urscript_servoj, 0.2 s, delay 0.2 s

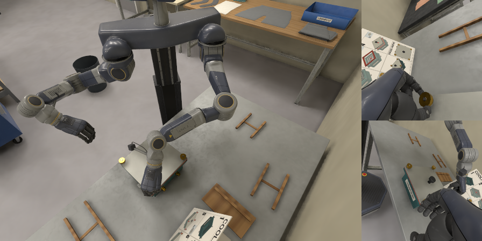R joints 107 70 -69 95 110 -109 -80, 267 -434 242, 0 -1 -100, 26 97 -1, 40, tips 15 19 124, 21 74 126, 4 74 125, -13 75 122, -28 76 109. L joints -11 75 -91 61 47 -59 56, 533 -184 124, 0 1 -100, -89 46 0, 11, tips 16 -30 124, 15 -67 125, 7 -45 63, -10 -42 56, -22 -42 51. Torso joints 674. Base. Camera 857 -86 916, -64 10 -76, 22 97 -5
servoj([1.8645, 1.2207, -1.2030, 1.6611, 1.9123, -1.9085, -1.3948]) # right
rq_move(149) # right
set_thumb([0.015, 0.019, 0.124]) # right
set_index([0.021, 0.074, 0.126]) # right
set_middle([0.004, 0.074, 0.125]) # right
set_ring([-0.013, 0.075, 0.122]) # right
set_little([-0.028, 0.076, 0.109]) # right
servoj([-0.1973, 1.3125, -1.5808, 1.0633, 0.8170, -1.0225, 0.9771]) # left
rq_move(226) # left
set_thumb([0.016, -0.030, 0.124]) # left
set_index([0.015, -0.067, 0.125]) # left
set_middle([0.007, -0.045, 0.063]) # left
set_ring([-0.010, -0.042, 0.056]) # left
set_little([-0.022, -0.042, 0.051]) # left
set_torso([0.674])
set_base([0.000, 0.000, 0.0000])

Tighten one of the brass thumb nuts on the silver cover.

servoj([1.8662, 1.2188, -1.2046, 1.6591, 1.9102, -1.9087, -1.3990]) # right
set_middle([0.004, 0.073, 0.125]) # right
set_little([-0.028, 0.077, 0.109]) # right
servoj([-0.1904, 1.3176, -1.5914, 1.0614, 0.8632, -0.9727, 0.8919]) # left
rq_move(255) # left
set_thumb([0.019, -0.061, 0.111]) # left
set_index([0.021, -0.034, 0.111]) # left
set_middle([0.007, -0.044, 0.062]) # left
set_little([-0.021, -0.041, 0.052]) # left
set_torso([0.675])
set_base([0.000, 0.000, -0.0006])
